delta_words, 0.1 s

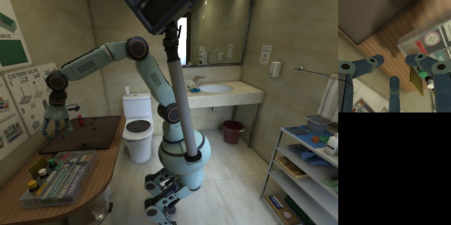R -516 378 620, -26 96 -9, 51 5 -86, 40, tips 0 -28 146, 25 14 147, -24 14 147. Base. Camera 516, -1 41 91, 100 2 0

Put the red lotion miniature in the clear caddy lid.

R left 11 down 1 away 50 cw 6t500500500i500500500m500500500
